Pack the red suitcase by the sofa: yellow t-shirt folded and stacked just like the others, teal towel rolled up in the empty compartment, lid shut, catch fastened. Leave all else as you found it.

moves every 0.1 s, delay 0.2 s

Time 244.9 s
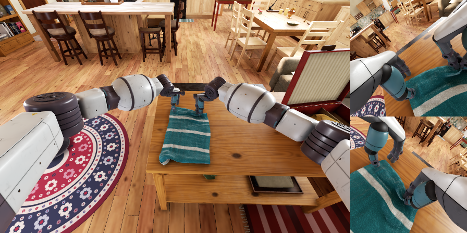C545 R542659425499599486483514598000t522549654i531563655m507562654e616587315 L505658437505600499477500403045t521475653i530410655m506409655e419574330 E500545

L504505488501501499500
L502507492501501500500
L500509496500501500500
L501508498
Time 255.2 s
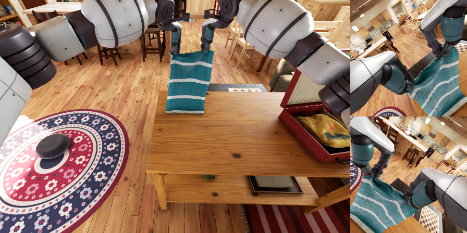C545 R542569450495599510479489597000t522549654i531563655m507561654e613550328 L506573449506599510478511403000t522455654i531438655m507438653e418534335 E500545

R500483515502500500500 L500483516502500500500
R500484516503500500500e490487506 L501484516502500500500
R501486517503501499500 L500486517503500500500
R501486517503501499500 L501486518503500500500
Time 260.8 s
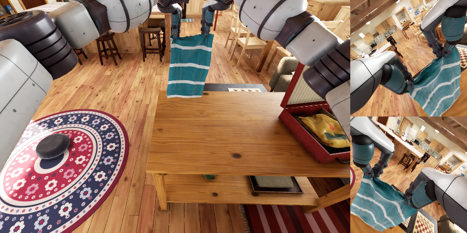C545 R542557465495598517479482596000t522549654i531563655m507561654e602542333 L506560465506598517478518404000t522455653i531438655m507438653e431530338 E500545

hold
hold
hold
hold
hold
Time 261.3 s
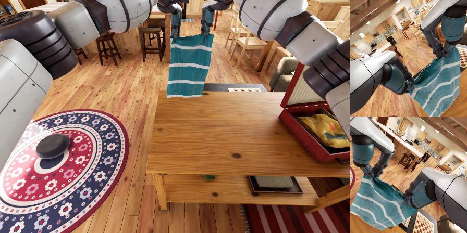C545 R542557465495598517479482596000t522549654i531563655m507561654e602542333 L506560465506598517478518404000t522455653i531438655m507438653e431530338 E500545

hold
hold
hold
R500502497 L500503497e496498499
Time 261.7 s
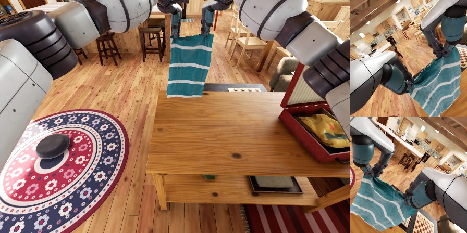C545 R542557465495598517479482596000t522549654i531563655m507561654e602542333 L506560465506598517478518404000t522455653i531438655m507438653e431530338 E500545

R500506493 L500507493
R500510489 L500510489
R500513486 L500514486
R500515483 L499516483
R500516480 L500517480
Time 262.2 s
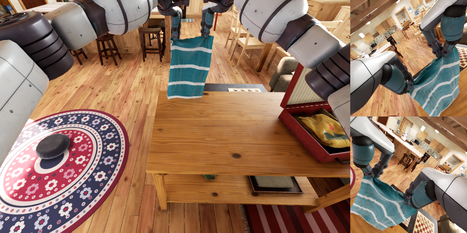C545 R542559462495598518479482596000t522549654i531563655m507561654e606545331 L506564462506598517478518404000t522455653i531438655m507438653e426531337 E500545

R500516478 L499517479
R499515477 L500515478e480504495
R500514477e520509489 L500514478
R500514477e519508489 L500512477
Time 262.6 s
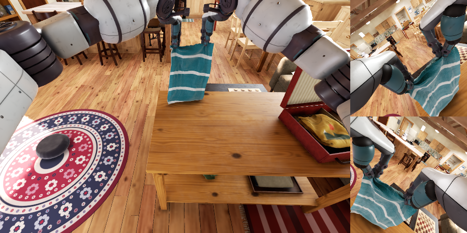C545 R542566454495598518480481596000t522549654i531563655m507561654e614550327 L506570454506598518479518404000t522455653i531438655m507438653e417535335 E500545

R500512476e519506488 L500512476
R500511475e517508488 L499511476
R500511475e517508488 L500511476
R500511476 L500512476
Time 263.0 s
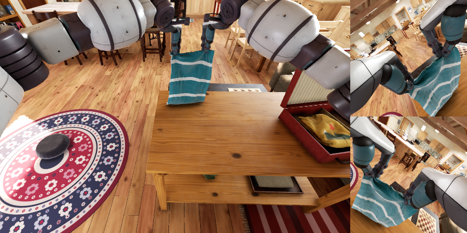C545 R542571444495598518480481596000t522549654i531563655m507561654e621553322 L506575445506598518478519404000t522455653i531438655m507438653e410536332 E500545

R500513476 L500513477
R499513477 L500513478
R500515477 L500513479
R500515478499500501500 L500516478
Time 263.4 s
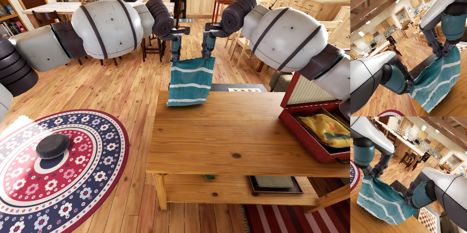C545 R542575435495598518480481596000t522549654i531563655m507561654e628557317 L506580435506598518479518404000t522455653i531438655m507438653e404539330 E500545

R500516479 L499516479e489505495
R499517480499500500500 L500518480
R499518480 L500517481
R500519480499500500500e511505489 L500519481499500500500
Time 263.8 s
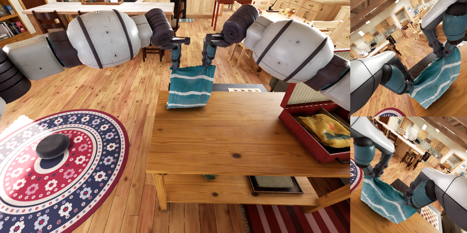C545 R542581426495598518480482596000t522549654i531563655m507561654e633561313 L506586427506598517478518404000t522455653i531438655m507438653e399541328 E500545

R500519480 L500518481
R500518481 L500518482499500501500
R500520480499499500500 L499519481
R499518481 L500518482499500500500
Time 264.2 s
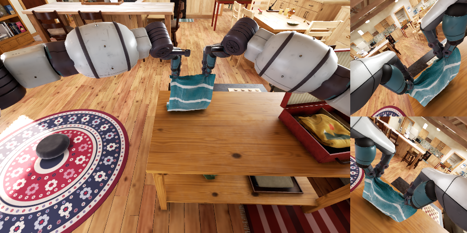C545 R542589418495598517480482596000t522549654i531563655m507561654e637564308 L506593419506598517479518404000t522455653i531438655m507438653e396546326 E500545

R501519481499500500500 L500519482e493507496
R500519481 L500519482499500500500e494506496
R500519481499500500500 L500518481e494507496
R500518481499500500500 L500517481499500500500e493509495
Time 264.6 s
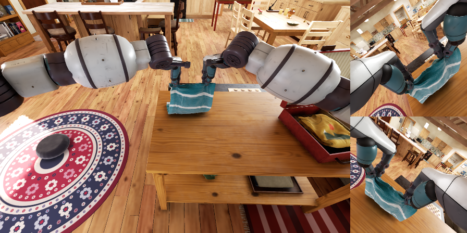C545 R542596411495599516479483596000t522549654i531563655m507561654e640567305 L506600413506599516479517404000t522455653i531438655m507438653e393548324 E500545

R500519480498500500500 L500519481e494509496
R499519480 L500518482498500500500
R500519481 L499518482
R500519482499500500500 L500519482
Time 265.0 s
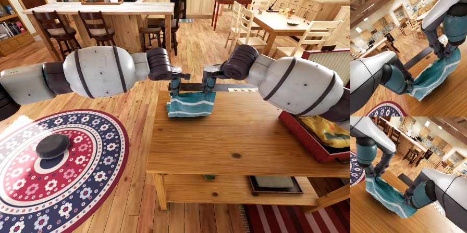C545 R542604402495599515479484597000t522549654i531563655m507561654e644570300 L506608404506599515479516404000t522455653i531438655m507438653e390552322 E500545

R500519482e507504490 L500520482499500500500
R499519482499500500500 L500519482
R500520481498500500500 L499519483499500501500
R500520481 L500520482
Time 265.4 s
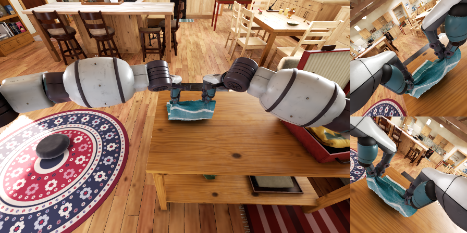C545 R542612395495599514479485597000t522549654i531563655m507561654e646573296 L506615397506599514479514403000t522455653i531438655m507438653e388557320 E500545

R500519482 L500519482499500500500e497508496
R499520481499500500500 L500518482498500500500
R499519481 L500518482
R500519481499500500500 L500519482
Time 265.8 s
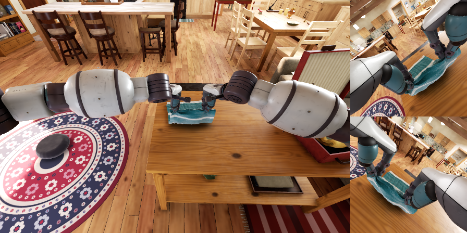C545 R542620388495599512479487597000t522549654i531563655m507561654e648576292 L506623390505599513479513403000t522455653i531438655m507438653e387560318 E500545

R500519482499500500500 L500519482499500500500
R500519481 L500518482
R499519480499500500500 L500518482499500500500e496508496
R500518480498500500500e506503491 L500517481499500500500e497507496
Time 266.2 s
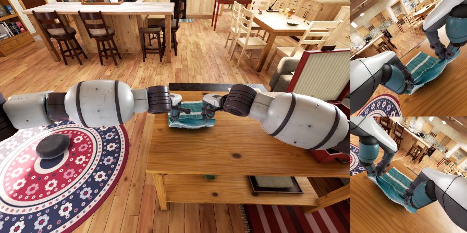C545 R542627380495599511480488597000t522549654i531563655m507561654e650579288 L506631383505599511479512403000t522455653i531438655m507438653e386566317 E500545

R500517480e505502491 L499517481e497508496
R501517480e505503490 L500516480498500500500
R500518479499500500500 L500516480
R500516479498500500500 L500516479498500500500
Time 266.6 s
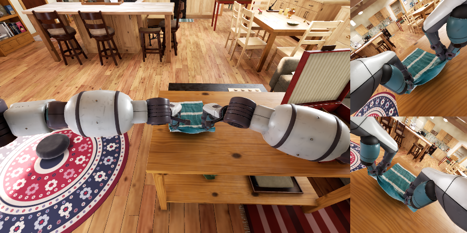C545 R542634372495599510480490597000t522549654i531563655m507562654e652581284 L506637375505599510479511403000t522455653i531438655m507438653e385569315 E500545

R500516479497500500500 L500515479498500500500
R500515478497500500500 L499514479497500500500i497525488
R500515478497500500500 L499514478497500500500e498506496
R500514477497500500500 L500513478497500500500e498505497
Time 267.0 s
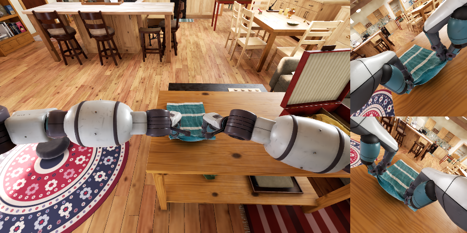C545 R542640365495600507480492598000t522549654i531563655m507562654e653582281 L506642368505600508479509403000t522455654i531438655m507438653e384572313 E500545

R499513477497500500500 L500513478497500500500e499505497
R499513477497500500500 L500512478497501500500
R500512480497500500500 L500511480497501501500
R500510483 L500509483497500501500
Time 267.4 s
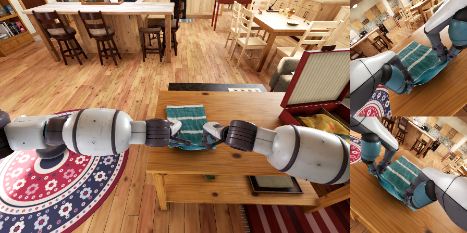C545 R542646355495600504480495598000t522549654i531563655m507562654e655584277 L506648359506600504479505402000t522455654i531438655m507439653e383575311 E500545

R500507487498500500500 L500506488
R500505491 L500504492
L500503496499500500500
hold
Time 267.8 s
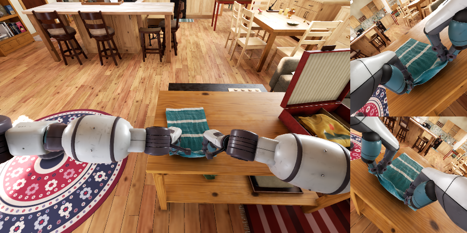C545 R542650348495600500480498598000t522549654i531563655m507562654e656585273 L505652351505600501479502402000t522455654i531438655m507439653e383578310 E500545

L500500500
hold
hold
R500500500498500500500 L500500501498500500500
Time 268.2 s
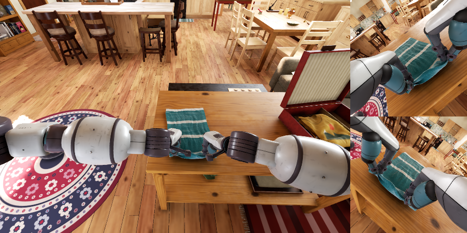C545 R542651347495600500480499598000t522549654i531563655m507562654e656585273 L505652350505600500479501402000t522455654i531438655m507439653e383578310 E500545

R500500502496501500500e499496507 L500499501496499499500
R501500504493502500500 L499499502494498499500
R501500506491502500500 L499500502492498500500
R501500507489502501500 L499499504490498500500e503490506
R501500507489502501500 L500499504488498499500e504489506
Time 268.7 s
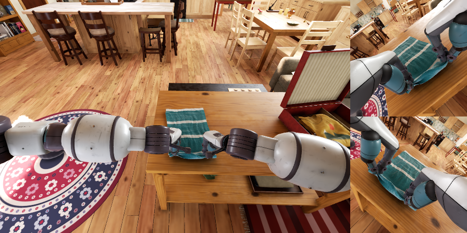C545 R542651348495600494481505598000t522549654i531563655m507562654e655584276 L505652350506600494480495402000t522455654i531438655m507439653e383577310 E500545

R502501507488503501500 L499500505488497499500
R501501507488503500500 L499501503487497500500t504463484
R501501508488503500500 L499501503488497500500
R501502508488503500500 L499501505488498500500
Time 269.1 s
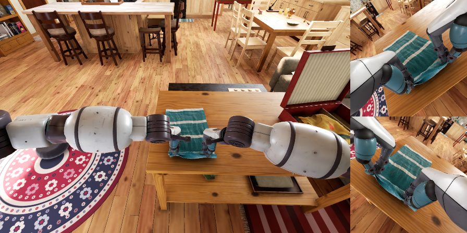C545 R543651350493597478484520597000t522549654i531563655m507562654e652583282 L505652351507597479483480403000t522455654i531438655m507439653e384574313 E500545

R501502508488503500500 L499502505488498500500
R501503507488503500500 L499503505488498500500m500510495
R500504507488502500500 L499504504488497500500
R500504508488502500500 L499504505488497500500
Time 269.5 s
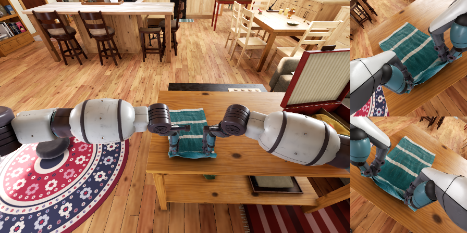C545 R543652352492592463488536592000t522549654i531563655m507562654e649583287 L505653352508592463486464408000t522454654i531438655m507439653e387573315 E500545

R501504508488502500500 L499504505488497500500e508499506
R501504508488503500500 L500504505488497500500
R501505507488502500500 L500505505488498500500
R500505508488502500500 L500505505488499500500
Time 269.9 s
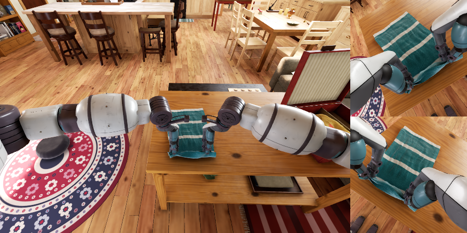C545 R543653354490585448490551585000t522550654i531563655m507562654e644585292 L505654353510585448490449415000t522454654i531438655m506440653e390573317 E500545

R500506508488501499500e486501516 L499506505488499501500
R500506508488501499500e485501516 L500506505488499501500
R501506509488501499500e484502515 L500506506488499501500
R501506509488501500500e483504514 L500506507488499500500
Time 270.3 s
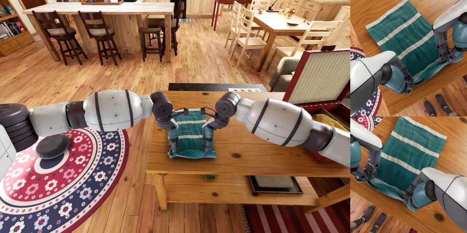C545 R543654356489576436492563577000t522550654i531563655m507562654e640585296 L505655354510576436492437423000t522454653i531438655m506440653e393575318 E500545

R501507508488501499500 L500507506488499500500t504464484
R500507508488501499500 L499507506488499501500
R500506507490501499500 L499507505489499501500
R500506507491501500500 L499506505491499501500
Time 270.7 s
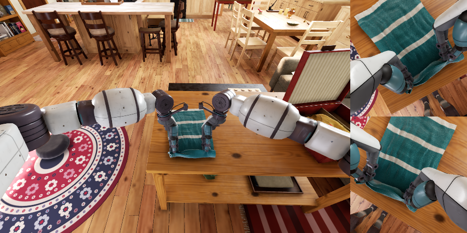C545 R543657359488563423494577564000t522550654i531563655m507562654e631587304 L505658357511563423493423436000t521453653i531438655m506440653e401578321 E500545

R500505504494500500500 L500505503494499500500
R500503503495500500500 L500502502496500500500
hold
hold
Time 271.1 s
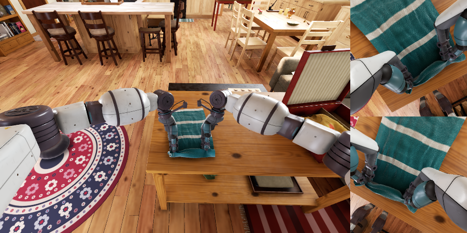C545 R543658361488554417495583555000t522550654i531563655m507562654e627589307 L504659358512554417494417445000t521453653i531438655m506441652e405580323 E500545

hold
R501502499t504532486i497478490m500492495 L500501500t504468486i498521490m500505497
R501500499t502514494i498496498m499502498 L500499499499500500500t502485494i499502499m500495500
R501499499t500493499i499511500m499514500 L500498499t501505499i499488500m500485501
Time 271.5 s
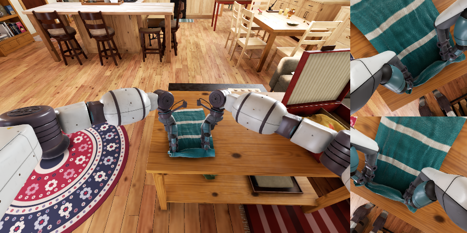C545 R543658362488553416495584554000t521550654i531563655m507562654e626589307 L504659358512553416494416446000t521453653i531438655m506441653e405580323 E500545

R501498499t500485500i499517500m500514500 L499498499t501513500i500483500
R501499498t500483500i499516498m500519501 L500498499t501517502i500484499m500481502
R501500499i500511499m500519502 L500499499t500511501m499479502
R500500500t500496500i500503500m500518502 L500499500t500503501i500496500m499480503
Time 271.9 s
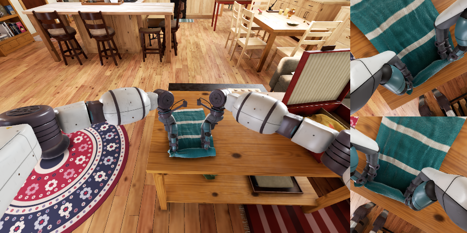C545 R543656362488554416495584554010t521542653i530575655m506569652e627588307 L504658358512553416494416446010t522459653i530426655m506432652e405580323 E500545

R500501500m500517502 L499500501m499482503
R500501500t500501500m500516502 L499501501t500499500i500501500m499483503
R501501500t500501500i500499500m500515503 L499501501
Rm500514504 Lm500486503
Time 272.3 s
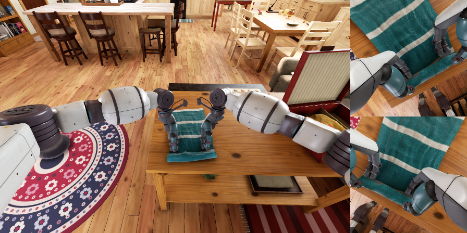C545 R543655361488554417496584554025t521534653i530581655m506578652e628588307 L505656357511553416494416446025t522465654i530418655m506421653e404579323 E500545

hold
Rm500511504 Lm500488504
Lm499489504
hold
R500503502m499509503 L499503503m499490503
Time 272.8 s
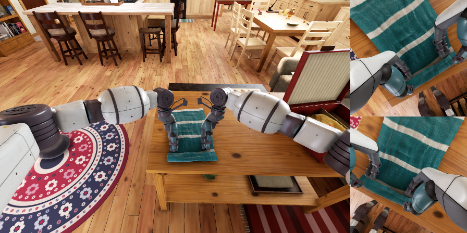C545 R544654361488553416496584554026t521535653i530581655m506583654e628588307 L504655357511553416494416446026t522464653i530419655m506417655e404579323 E500545

L499502503m499491503
R500501504m499508503 L499501504
R501500505 L499500506m499492502e501496502
R501498506m499507502 L499498507m500494501
R501497506m499505501 L499496507
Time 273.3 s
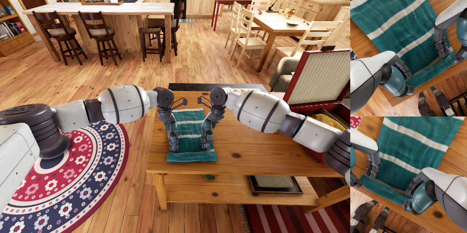C545 R544654361488553416495584554027t521535653i530581655m506584656e627587307 L504654358511553416494416446027t522464653i530419655m505415656e404578323 E500545

R501495507m500503500 L499496506m500497500
R501494506 L499495506m500500499
R501494506m500499499 L499494506m500503499
R501494505m500494498 L499493505m500506499
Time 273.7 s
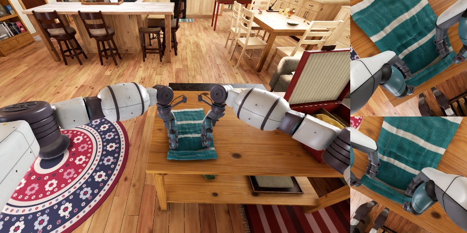C545 R544652363488553416495584553029t521535653i530581655m505588657e627586308 L504653360512552416494416447029t522464653i530419655m505412656e405577324 E500545

R501494505m500493498 L499493505m500506499
R501494505 L499494505m500505499
R501494505 L499494505
R501495504 L500495504
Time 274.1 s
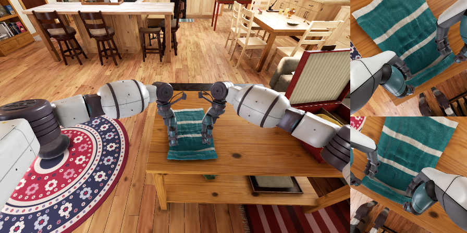C545 R544649365488553416495584553026t521535653i530581655m506581655e626585309 L503650362512553416494416447026t522464653i530419655m506418655e405575324 E500545

R501496503 L500496503
R500497502 L500498502
L500499501
hold
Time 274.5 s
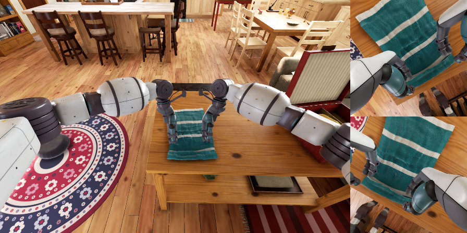C545 R545647367488553416495584554025t521535653i530581655m506581654e625585310 L503648364512553416494416447025t522465653i530419655m506419655e405574325 E500545

L500500500
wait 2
R500498498502500500500t500497500i500503500m500504500 L500498498503500500500t499504500i500497500m500497500
R500495496505500500500e511494495 L501496496506500500500
R500492493509499500500t500497500i500503500m500503500e517492490 L502492494509501500500i500497500m500497500
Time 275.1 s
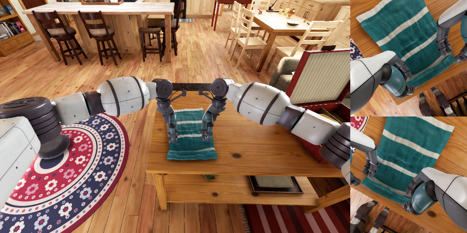C545 R544647367488553416495584554026t521535653i530581655m506581654e626584309 L503648363511553416494416446026t522465653i530419655m506419655e405574325 E500545

R500491490512499500500e520492487 L503491493511501500500t500501500
R500491488514499500500 L503490492514501500500
R500492487515499500500 L503492491516501500500
R500493487516499500500 L503493490516501500500e482489494
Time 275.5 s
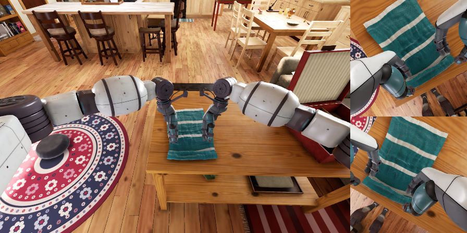C545 R544644364489563424495576564032t521532653i530584655m505584654e631582307 L504645362511563423494424436032t521468653i530416655m506416655e401572324 E500545

R499493487516498500500 L504493490516501500500e484489494
R499495487516498500500 L503495490516502500500e485492494
R499496487516499500500 L502496490516502500500e486495493
R500498487516499500500 L501498489516501500500e486497493
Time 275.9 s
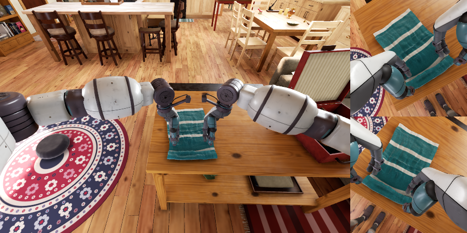C545 R544642360491579439493560580032t521532653i530584655m506584654e640580299 L505643359509579439493440420032t521468653i530416655m506416655e394568321 E500545

R500497488516499500500 L501497489516501500500e487498492
R500500488516499500500 L500500488516501500500e488501492
R500502487516500500500 L500502489516501500500e489503492
R500505487516500500500 L500505488516500500500e491506492
